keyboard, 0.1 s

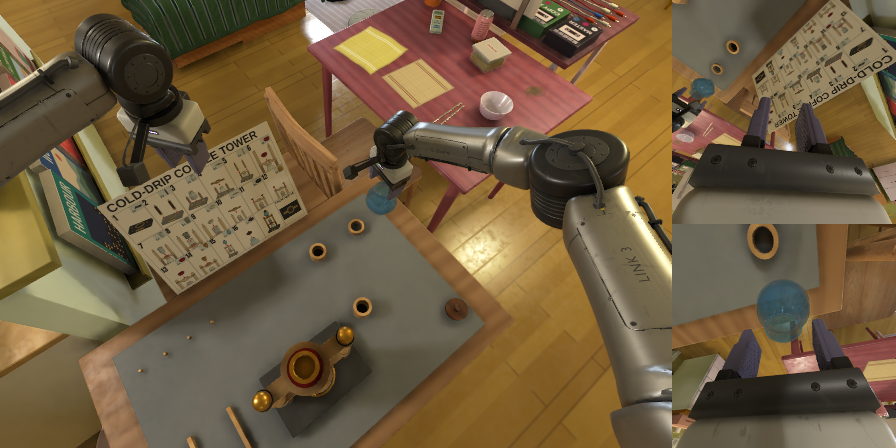R 123 689 461, -1 100 0, -53 -1 85, 64. L -236 421 330, 0 100 0, -97 0 26, 33. Base. Head -15 63. Camera 838, 0 89 45, 100 0 0

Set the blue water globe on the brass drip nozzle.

R> f4
